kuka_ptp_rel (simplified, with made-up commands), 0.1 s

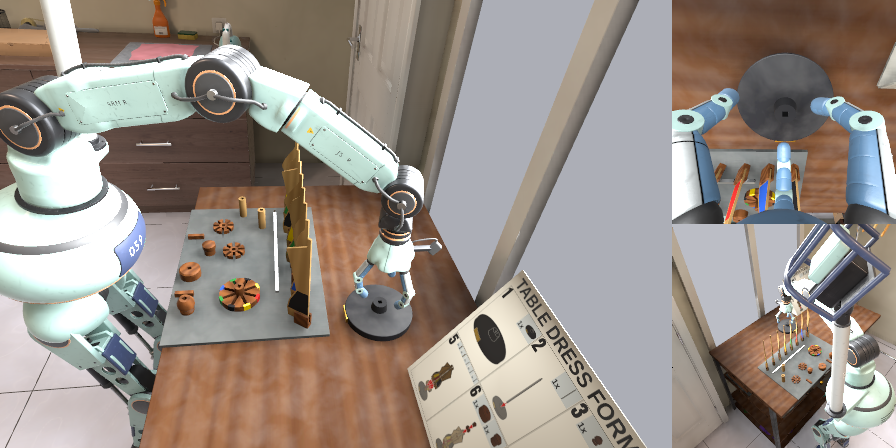R joints 10 63 54 1 57 101, 650 -120 73, 1 0 -100, -38 -93 0, 82, tips 0 -63 147, 37 21 146, -37 21 147. Torso joints 306. Base. Camera 498 -735 717, 5 79 -61, 100 -1 7

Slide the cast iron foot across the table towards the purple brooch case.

PTP_REL {A1 -0.48, A2 0.08, A3 -0.21, A4 -0.08, A5 0.14, A6 0.08}
GRIP(72.6)
SET_thumb({thumb_x 0.0, thumb_y 3.6, thumb_z 0.4})
